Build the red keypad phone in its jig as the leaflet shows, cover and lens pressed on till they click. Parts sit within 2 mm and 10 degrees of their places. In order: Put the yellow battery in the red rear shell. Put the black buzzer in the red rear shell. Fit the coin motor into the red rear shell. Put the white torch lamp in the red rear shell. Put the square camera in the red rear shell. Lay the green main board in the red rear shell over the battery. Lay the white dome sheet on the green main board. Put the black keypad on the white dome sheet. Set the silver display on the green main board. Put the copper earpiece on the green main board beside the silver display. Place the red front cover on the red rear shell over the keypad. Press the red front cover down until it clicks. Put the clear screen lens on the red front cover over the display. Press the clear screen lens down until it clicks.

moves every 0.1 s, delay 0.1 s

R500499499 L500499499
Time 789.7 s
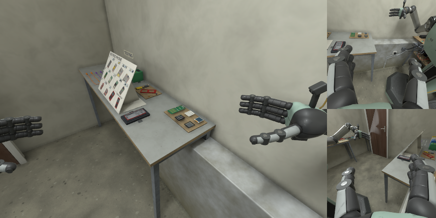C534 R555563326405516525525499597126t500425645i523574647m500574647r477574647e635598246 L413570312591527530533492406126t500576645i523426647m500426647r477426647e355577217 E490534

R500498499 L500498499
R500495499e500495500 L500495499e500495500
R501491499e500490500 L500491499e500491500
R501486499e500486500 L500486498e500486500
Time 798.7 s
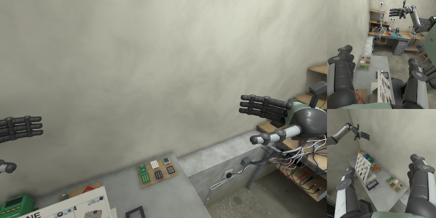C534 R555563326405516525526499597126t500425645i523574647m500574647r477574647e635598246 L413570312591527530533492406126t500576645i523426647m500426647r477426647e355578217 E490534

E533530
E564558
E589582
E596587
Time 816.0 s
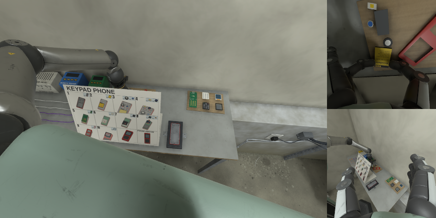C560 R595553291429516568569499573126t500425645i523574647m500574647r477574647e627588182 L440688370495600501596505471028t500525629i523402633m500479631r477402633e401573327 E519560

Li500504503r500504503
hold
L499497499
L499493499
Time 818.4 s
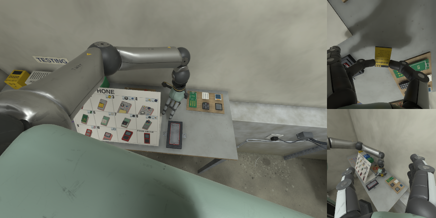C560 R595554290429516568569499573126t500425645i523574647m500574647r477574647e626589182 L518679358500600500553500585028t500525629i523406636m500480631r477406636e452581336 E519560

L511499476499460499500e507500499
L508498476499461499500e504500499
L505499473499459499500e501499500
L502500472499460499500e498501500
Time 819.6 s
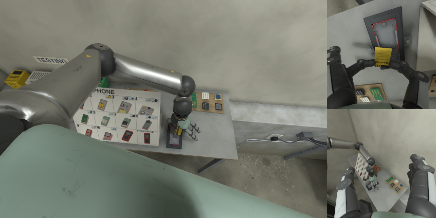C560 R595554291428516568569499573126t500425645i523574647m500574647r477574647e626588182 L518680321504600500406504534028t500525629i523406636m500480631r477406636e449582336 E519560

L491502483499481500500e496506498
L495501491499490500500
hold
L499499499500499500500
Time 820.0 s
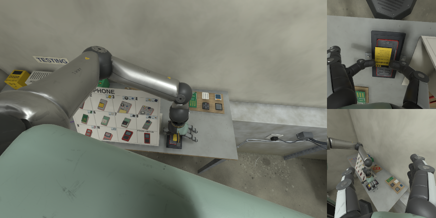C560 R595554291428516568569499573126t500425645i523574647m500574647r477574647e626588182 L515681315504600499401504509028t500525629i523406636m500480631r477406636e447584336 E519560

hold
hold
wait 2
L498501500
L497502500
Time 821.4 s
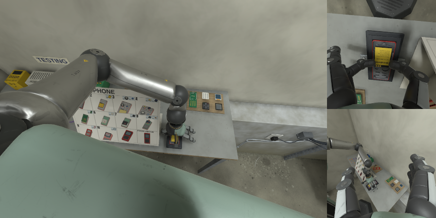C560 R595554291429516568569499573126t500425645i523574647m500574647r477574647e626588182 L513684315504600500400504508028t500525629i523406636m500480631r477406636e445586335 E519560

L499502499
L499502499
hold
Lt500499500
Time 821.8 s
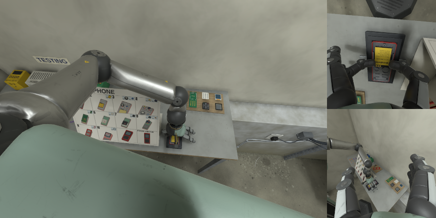C560 R595554291429516568569499573126t500425645i523574647m500574647r477574647e626588182 L513686315504600500400504509028t500525629i523406636m500480631r477406636e445587335 E519560

L499501500t500499500m500501499
Lt500501500m500499500
hold
Lt500502500m500499500
Lt500503501m500498500
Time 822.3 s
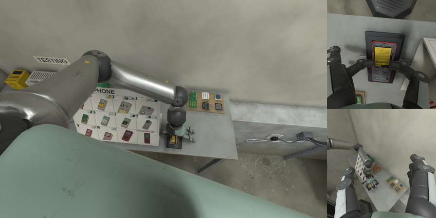C560 R595554291429516568569499573126t500425645i523574647m500574647r477574647e626588182 L513686315504600500400504509028t500525628i523406636m500479631r477406636e445587335 E519560

Lt500504501m500497500
Lt500504501m500498500
Lt500504501
hold
Lt500504502
hold
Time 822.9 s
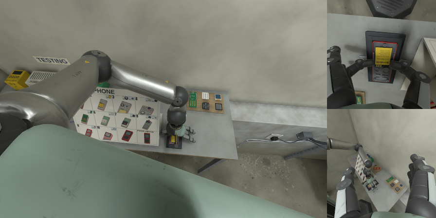C560 R595554291429516568569499573126t500425645i523574647m500574647r477574647e626588182 L513686315504600500400504509034t500528628i523406636m500476631r477406636e445587335 E519560

hold
Lt500496501i500491493m500504500r500491493
L497500500t500494501
Lt500494500
Lt500499500i500498498m500502499r500498498
Lt500500499i500501501m500503499r500501501
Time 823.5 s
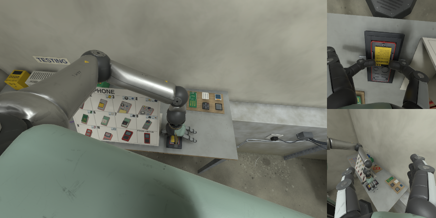C560 R595554291429516568569499573126t500425645i523574647m500574647r477574647e626588182 L513686315504600500400504509027t500524629i523398630m500480631r477398630e445587335 E519560

Li500503503r500503503
L499500499t500499500i500504503m500502499r500504503
L498500499t500498500i500498498m500498500r500498498
Lt500498501
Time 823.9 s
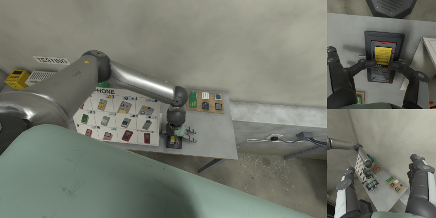C560 R595554291429516568569499573126t500425645i523574647m500574647r477574647e626588182 L513686315504600500400504509023t500523628i523401633m500482630r477401633e445587335 E519560

Lt500498501i500496497r500496497
hold
L499500500t500499501
Lt500504501m500496500
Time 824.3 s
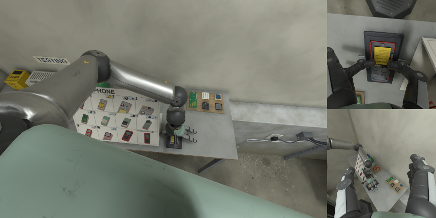C560 R595554291429516568569499573126t500425645i523574647m500574647r477574647e626588182 L513686315504600500400504509024t500521628i523397629m500480630r477397629e445587335 E519560

Lt500506501m500495500
hold
Lt500506502
Lt500505502
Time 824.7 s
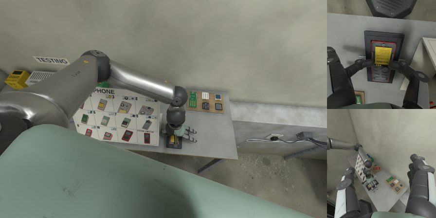C560 R595554291429516568569499573126t500425645i523574647m500574647r477574647e626588182 L513686315504600500400504509032t500525628i523398630m500476630r477398630e445587335 E519560

hold
Lt500504502
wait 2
L498498499
L498495500t500500501m500501500
L499492501t500494499m500505500
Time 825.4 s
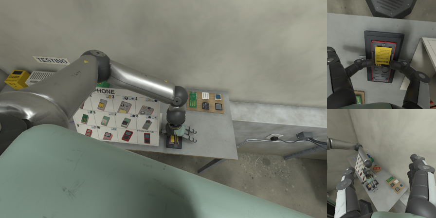C560 R595554291429516568569499573126t500425645i523574647m500574647r477574647e626588182 L513685315504600500400504509035t500528630i523398630m500475630r477398630e445587335 E519560

L500489504t500493499
L502488515m500505500
L505489528500499499500
L507492541t500502499m500501500
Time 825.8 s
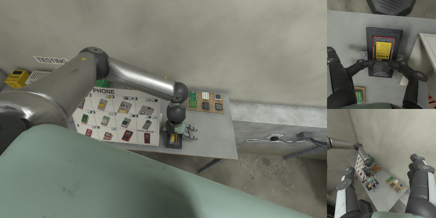C560 R595554291429516568569499573126t500425645i523574647m500574647r477574647e626588182 L513681318505600500400505509026t500523629i523398630m500480630r477398630e444584336 E519560

L508495550t500501499i500501501m500502499r500501501
L506498554500500499500i500499499m500500501r500499499e505488504
L501499556500499498500t500499500m500501500e504488504
L491499553t500498500i500501500m500502500r500501500
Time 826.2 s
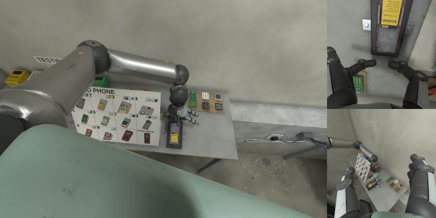C560 R595554291429516568569499572126t500425645i523574647m500574647r477574647e626588182 L517679339506600500400506508024t500523629i523399630m500482630r477399630e445579338 E519560

L481499550501499499500t500499500i500499499m500501500r500499499
L468499545501499498500t500498500i500497497m500499500r500497497
L459499537i500497498r500497498
L452500528500499499500i500496496r500496496
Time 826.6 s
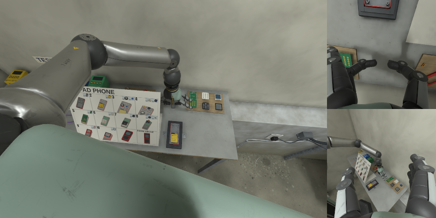C560 R595554290429516568569499572126t500425645i523574647m500574647r477574647e626589182 L509679361508600500400508506022t500522629i523400632m500482630r477400632e441576338 E519560

L448500522500499499500i500497498r500497498
L446500516500499499500e462491495
L444499514
L445500511500499499500
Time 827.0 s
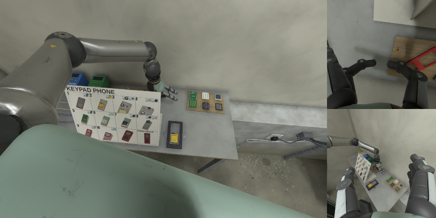C560 R595554290429516568569499573126t500425645i523574647m500574647r477574647e626589181 L487679372509600500401509505022t500521629i523397628m500481630r477397628e425573337 E519560

L443501510
L443504509500499499500
L446507509
L450510508500500499500
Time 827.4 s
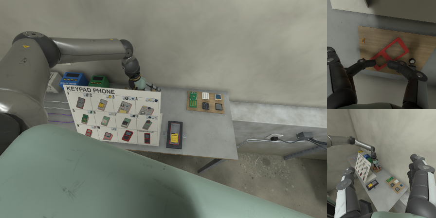C560 R595554290429516568569499573126t500425645i523574647m500574647r477574647e627589182 L463680376510599500401510504022t500521629i523398630m500481630r477398630e409571332 E519560

L458510507
L473507504
L486505501500499500500e499499500
L495502500
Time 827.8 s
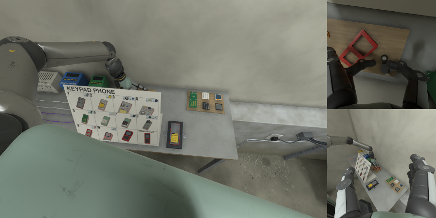C560 R595554291429516568569499573126t500425645i523574647m500574647r477574647e627588182 L446684379512599500401512504022t500521629i523398630m500481630r477398630e402572328 E519560

hold
hold
hold
hold
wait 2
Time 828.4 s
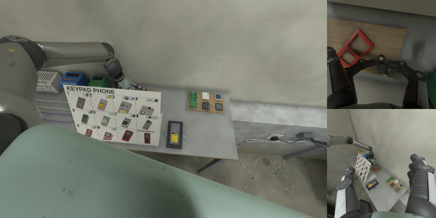C560 R595553291429516568569499573126t500425645i523574647m500574647r477574647e627588182 L444685380511599500401511503022t500521629i523398630m500481630r477398630e402571329 E519560

L501501499
L501503500
L501505500
L501506500
L501506500
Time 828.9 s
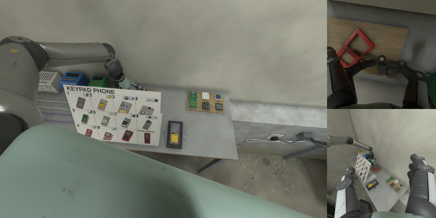C560 R595553291429516568569499573126t500425645i523574647m500574647r477574647e627588182 L445686380511599500401511503022t500521629i523398630m500481630r477398630e403572329 E519560

L501505500
L500503499
L500502499
hold
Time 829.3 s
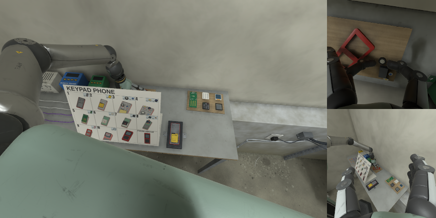C560 R595553290429516568569499573126t500425645i523574647m500574647r477574647e627588182 L445688380511599500401511503022t500521629i523398630m500481630r477398630e405573329 E519560

hold
Lt500499500m500501500
Lt500495500m500505500
hold
Lm500505500
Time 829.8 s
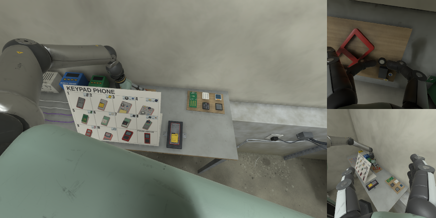C560 R595553291429516568569499573126t500425645i523574647m500574647r477574647e627588182 L445689380511599500401511503018t500519628i523398630m500483630r477398630e405573329 E519560

Lt500497500m500505500
Lt500497500m500505500
Lt500501500m500501500
Li500501501m500502498r500501501
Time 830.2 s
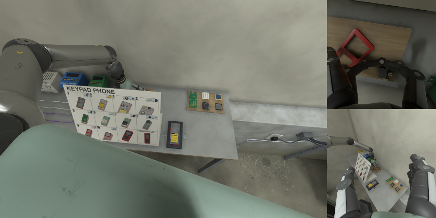C560 R595553291429516568569499573126t500425645i523574647m500574647r477574647e627588182 L445689380511599500401511503012t500516629i523398630m500487631r477398630e405573329 E519560

Lt500500499i500503502r500503502
Lt500498499i500503503m500503498r500503503
Lm500503499
Li500504503r500504503
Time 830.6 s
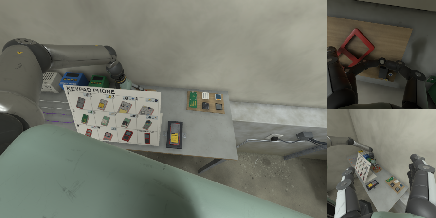C560 R595553291429516568569499573126t500425645i523574647m500574647r477574647e627588182 L445689380511599500401511503012t500517628i523401632m500487630r477401632e405573329 E519560

Li500503502r500503502
hold
L499497499i500503502r500503502
L499493499
L500488500
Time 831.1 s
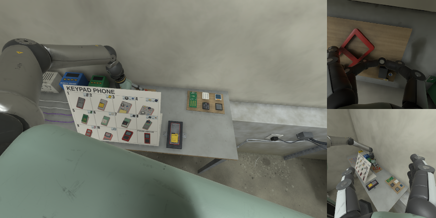C560 R595553291429516568569499573126t500425645i523574647m500574647r477574647e627588182 L445688380511599500401511503012t500517628i523405635m500487630r477405635e404573329 E519560

L502485499
L507484498500501500500
L516484495
L530487493500502501500
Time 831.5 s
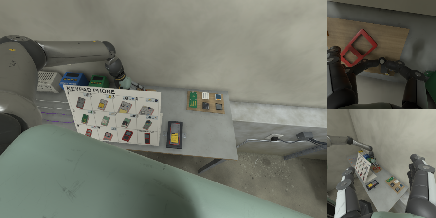C560 R595553290429516568569499573126t500425645i523574647m500574647r477574647e627588182 L447683380512599500401512504012t500517629i523407636m500487630r477407636e403571329 E519560

L543491490500503501500
L551495488500504501500
L555498487500504501500e535504514
L555500486500504501500e539503514
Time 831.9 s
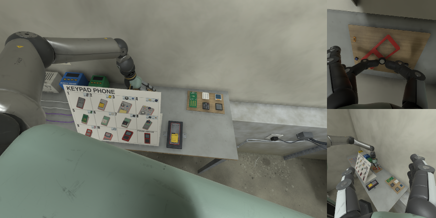C560 R595553291429516568569499573126t500425645i523574647m500574647r477574647e627588182 L464679376510599499401510508012t500517629i523407636m500487630r477407636e410571332 E519560

L553499486500504501500
L553499484500504500500
L552499482500504500500
L551499478500505501500
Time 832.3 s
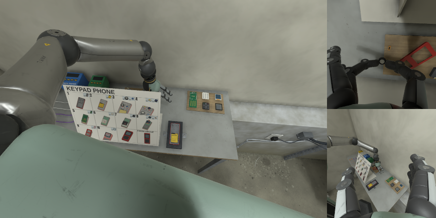C560 R595554290429516568569499573126t500425645i523574647m500574647r477574647e626588182 L488679370509600499401509514012t500517629i523407636m500487630r477407636e426573337 E519560

L549499474500506501500
L543500467499508500500e536503502
L536500461500511500500
L525499454500516500500
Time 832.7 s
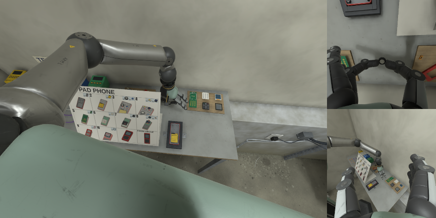C560 R595554290429516568569499573126t500425645i523574647m500574647r477574647e626588182 L509679359507600497403508523012t500517629i523407636m500487630r477407636e442575339 E519560

L512500449500519500500
L500502448501523500500
L491503450501526500500
L487504457500525500500
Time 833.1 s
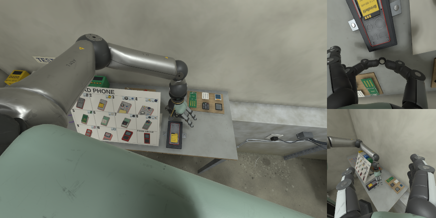C560 R595554290428516568569499573126t500425645i523574647m500574647r477574647e626589182 L516680338506600496413507549012t500517629i523407636m500487630r477407636e446576338 E519560

L486505466500522499500
L490504480500515499500e498499500
L494502490500509500500
L498500497
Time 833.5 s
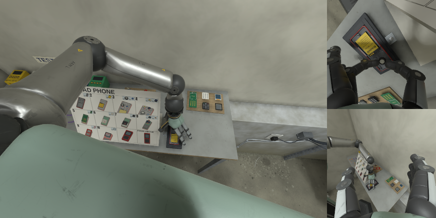C560 R595554291428516568569499573126t500425645i523574647m500574647r477574647e626588182 L511682323505600495433507574012t500517629i523407636m500487630r477407636e444577338 E519560

hold
hold
hold
hold
hold
